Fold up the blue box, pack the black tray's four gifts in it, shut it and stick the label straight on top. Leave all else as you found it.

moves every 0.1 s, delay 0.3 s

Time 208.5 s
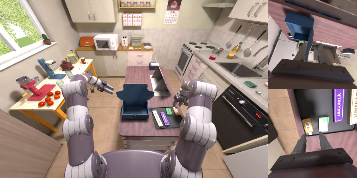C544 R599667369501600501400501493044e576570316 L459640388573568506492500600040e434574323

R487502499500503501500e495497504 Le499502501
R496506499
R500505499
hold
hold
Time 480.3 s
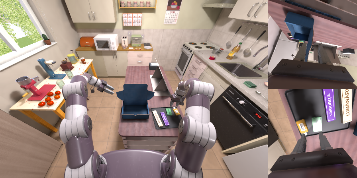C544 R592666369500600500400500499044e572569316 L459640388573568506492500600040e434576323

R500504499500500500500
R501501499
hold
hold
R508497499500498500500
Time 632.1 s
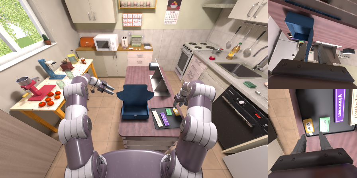C544 R601669369500600499400500492044e576573316 L459641388573568506492500600040e434577323

R487501499
R496506499
hold
hold
hold
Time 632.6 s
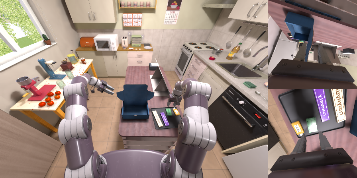C544 R588667369500600500400500503044e569569315 L459641388573568506492500600040e435577323

hold
R508498499500498500500
R518498499500496500500
R527496499500494500500
R531495498500492500500
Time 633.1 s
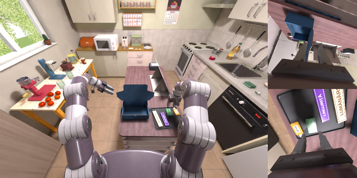C544 R588669369500600500400500503044e569570316 L459641388573568506492500600040e434577323

R529496498501493499500
R523498498500494499500
R513501499
R504505500
hold
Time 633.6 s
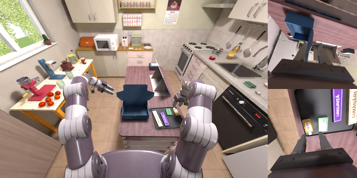C544 R602667368500600500400500491044e576572315 L459641388573568506492500600040e434577323

R499501499
hold
hold
R492498499501502500500
R482497499501504500500
R473495499500506500500
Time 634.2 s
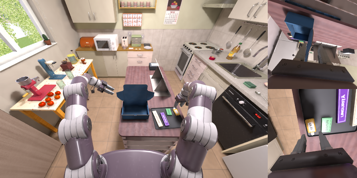C544 R604669369500600499401500489044e578574316 L459641388573568506492500600040e434577323

R468494499500508500500
R470495499500507500500
R477497499500505501500
R488502499500503501500
R496506498
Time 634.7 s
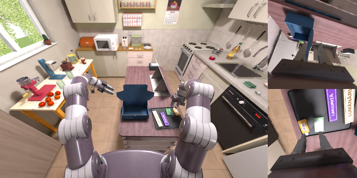C544 R594668369500600500400500498044e572570315 L459641388573568506492500600040e434577323

hold
R500501499
hold
hold
R508498499500498500500
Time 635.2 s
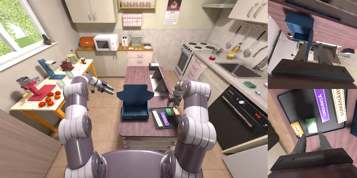C544 R588669369500600500400500503044e569569316 L459641388573568506492500600040e434577323

R517497499500496500500
R527496499500494500500
R532495499500492500500
R529496498500493500500
R522497498500495499500
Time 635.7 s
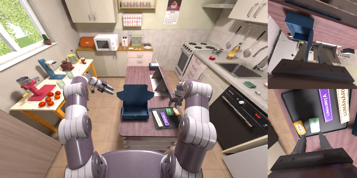C544 R593668369500600500400500499044e571570316 L459641388573568506492500600040e434577323

R512501499500497499500
R504505499
R500505499
hold
hold
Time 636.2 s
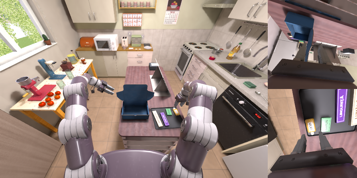C544 R604668368500600499401500489044e577573316 L459641388573568506492500600040e434577323

hold
R492497499501502500500
R483496500501504500500
R473495500500506500500
R468495499500508500500
R470496499500507500500
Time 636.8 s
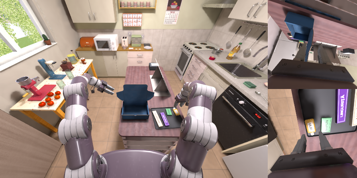C544 R603669368500600500400500490044e577573316 L459641388573568506492500600040e434577323

R477497499500505501500
R488501499500503501500
R497505499
R500505499
hold
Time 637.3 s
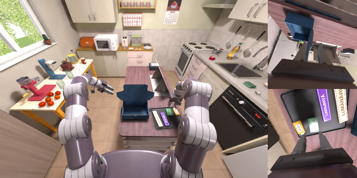C544 R589667369500600500400500502044e570569315 L459641388573568506492500600040e435577323

R500499499500500500500
hold
R501499499
R508498499500498500500
R516497499500496500500
R526496499500494500500
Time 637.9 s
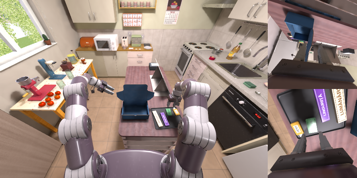C544 R588669369500600500400500503044e569570316 L459641388573568506492500600040e434577323

R531496499500492500500
R529496499500493500500
R522497498500494499500
R512501499
R503505499
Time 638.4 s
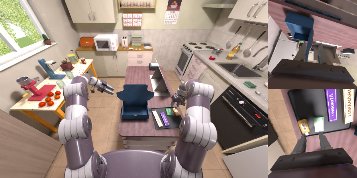C544 R598667369499600500400499494044e575572316 L459641388573568506492500600040e434577323

R500504499
R499501499
hold
hold
R492498499501502500500
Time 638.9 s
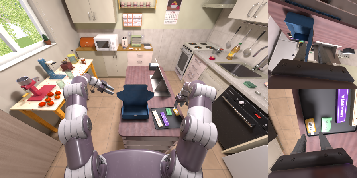C544 R604669369500600499401500489044e578574316 L459641388573568506492500600040e434577323

R483497499500504500500
R474495499500506500500
R468495498500508500500
R470496498500507501500
R477497499500506501500
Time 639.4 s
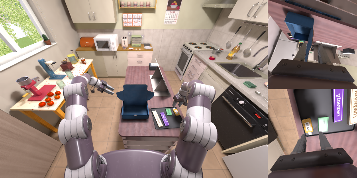C544 R599668369500600500400500493044e576573316 L459641388573568506492500600040e434577323

R488501499
R497505499
R500505499
hold
hold
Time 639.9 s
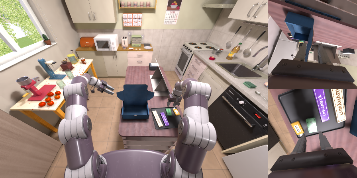C544 R588668369500600500400500503044e569569315 L459641388573568506492500600040e435577323

hold
R508498499500498500500
R517497499500496500500
R526496499500494500500
R531495498500492500500
R529496498500493500500
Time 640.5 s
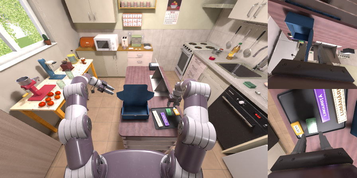C544 R589669369500600500400500502044e570570316 L459641388573568506492500600040e434577323

R522497498500495499500
R512501499501497499500
R504505499
R500505499
hold
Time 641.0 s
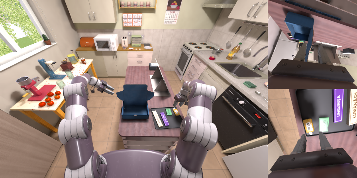C544 R603667368500600499400499490044e577572315 L459641388573568506492500600040e434577323

hold
hold
R492497499500502500500
R483496499500504500500
R473495499500506500500
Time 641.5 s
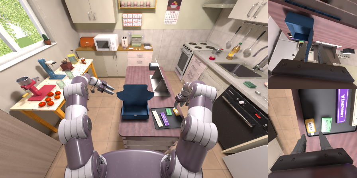C544 R604669368500600500401500489044e578573316 L459641388573568506492500600040e434577323

R469495499500508500500
R471496499500507500500
R477497499500505501500
R488501500500503501500
R497505499
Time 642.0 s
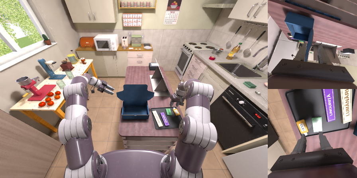C544 R593667369500600500400500499044e572570315 L459641388573568506492500600040e434577323

R500505499
hold
R500499499500500500500
hold
R501499499
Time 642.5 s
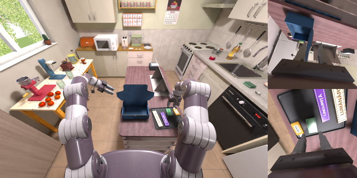C544 R588669369500600500400500503044e569570316 L459641388573568506492500600040e434577323

R508498499500498500500
R516497499500496500500
R525496499500494500500
R531496499500492500500
R529496499500493500500
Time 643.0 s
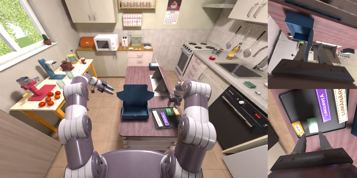C544 R590668369500600500400500501044e570570316 L459641388573568506492500600040e434577323

R522497498500494500500
R512501499
R504505499
R500505499
hold
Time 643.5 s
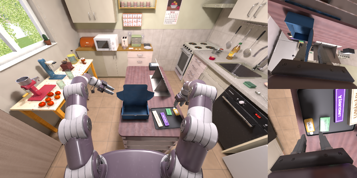C544 R604667369499600499401499489044e577573316 L459641388573568506492500600040e434577323

hold
hold
R492498498501502499500
R483496498500504499500
R473495499500506500500
R468495499500508501500
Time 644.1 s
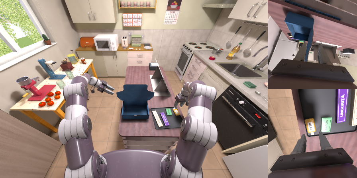C544 R604669369499600499401499489044e578574316 L459641388573568506492500600040e434577323

R471496499500507500500
R478497499500505500500
R487501499500503501500
R496505499
R500505499
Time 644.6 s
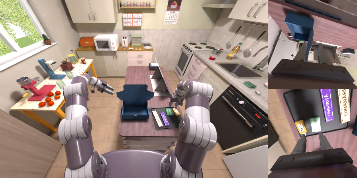C544 R591667369500600500400500500044e571570315 L459641388573568506492500600040e434577323

hold
hold
hold
R508498499500498500500
R517497499500496500500
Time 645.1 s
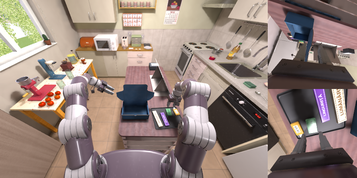C544 R588669369500600500400500503044e569570316 L459641388573568506492500600040e434577323

R526496499500494500500
R531495498500493500500
R529495499501493499500
R522497499500494499500
R512501499
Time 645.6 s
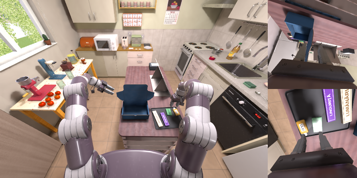C544 R596668369499600499400499496044e573571316 L459641388573568506492500600040e434577323

R504505499
R500505499
hold
R499499499501500500500
hold
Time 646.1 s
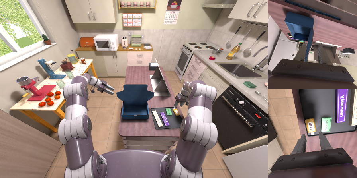C544 R604669368500600499401500489044e578573316 L459641388573568506492500600040e434577323

hold
R492498499500502500500
R483497499500504500500
R473496499500506500500
R468495499500507500500
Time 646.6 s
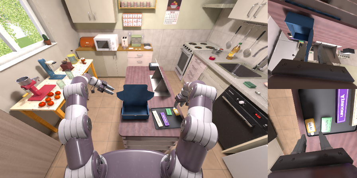C544 R604669369500600500401500490044e578574316 L459641388573568506492500600040e434577323

R470495499500507500500
R477497499500505500500
R488502499500503501500
R496506499
hold
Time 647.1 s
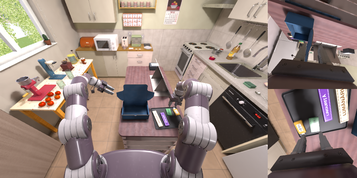C544 R590667369501600500400501501044e571569315 L459641388573568506492500600040e435577323

R500501499
hold
hold
R508498499500498500500
R518497499500496500500
R527496499500494500500
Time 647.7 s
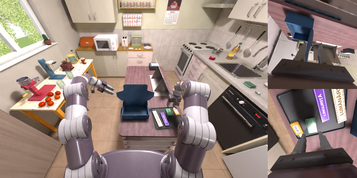C544 R588669369500600500400500503044e569570316 L459641388573568506492500600040e434577323

R532496499500492500500
R530496499500493499500
R523497498500495499500
R512501499
R503505499500499500500
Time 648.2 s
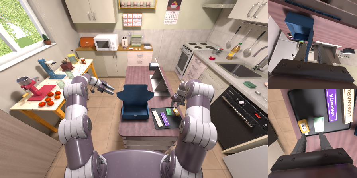C544 R598668369499600500400499494044e575572316 L459641388573568506492500600040e434577323

hold
R500501499
hold
hold
R491498499501502500500
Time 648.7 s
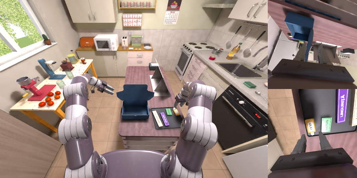C544 R604669369500600499401500489044e578574316 L459641388573568506492500600040e434577323

R482497499501504500500
R473495499500506500500
R469494499500508500500
R471495499500507500500
R477497499500505500500
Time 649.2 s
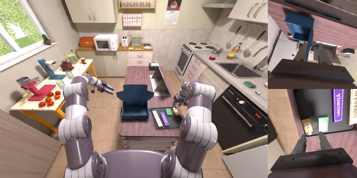C544 R599668369500600500400500493044e576573316 L459641388573568506492500600040e434577323

R487502499
R496506499500501501500
hold
R501501499
hold
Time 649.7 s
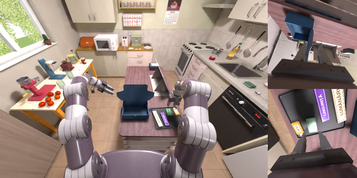C544 R588668369500600500400500502044e569569315 L459641388573568506492500600040e435577323

hold
R508498499500498500500
R517497499500496499500
R526496499501494499500
R531495499501492500500
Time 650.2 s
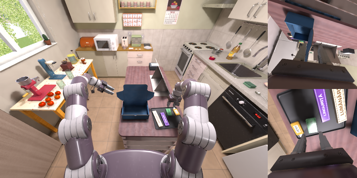C544 R588669369500600500400500502044e569570316 L459641388573568506492500600040e434577323

R529496499501493500500
R522497499501495499500
R512501498501497499500
R504505499
R500504499
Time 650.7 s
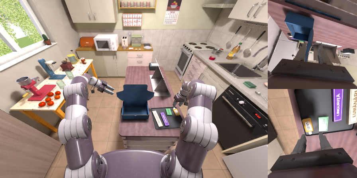C544 R602667369500600501400500491044e576572315 L459641388573568506492500600040e434577323

hold
hold
R491498499500502500500
R482497499499504500500
R473496499499506500500
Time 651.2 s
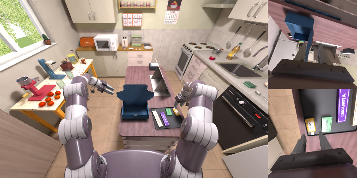C544 R604669369500600502401501489044e578573315 L459641388573568506492500600040e434577323

R469496498499508501500
R471496498499507501500
R477497499499505501500
R487501499
R496505499500501500500
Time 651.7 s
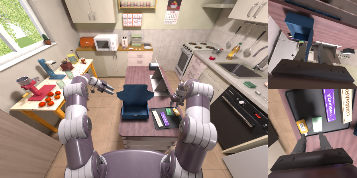C544 R593668369500600500400500499044e572570315 L459641388573568506492500600040e434577323

R500505499
hold
hold
hold
R508498499500498500500
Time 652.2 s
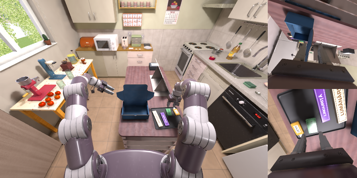C544 R588669369500600500400500503044e569570316 L459641388573568506492500600040e434577323

R517497499500496500500
R526496499500494500500
R531495499500493500500
R529495499501493500500
R522497498501494500500
R512501498
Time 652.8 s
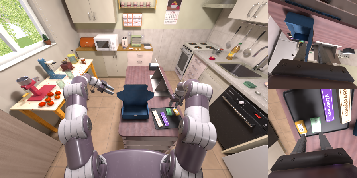C544 R594668369500600499400500497044e573571316 L459641388573568506492500600040e434577323

R504505499
hold
hold
R499499499
hold
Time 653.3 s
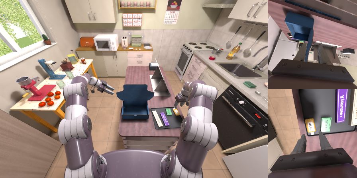C544 R604668369500600500401500489044e578573316 L459641388573568506492500600040e434577323

R498499499
R492498499500502500500
R484497499500504500500
R474496499500506500500
R468495499500508500500
R470496499500507500500
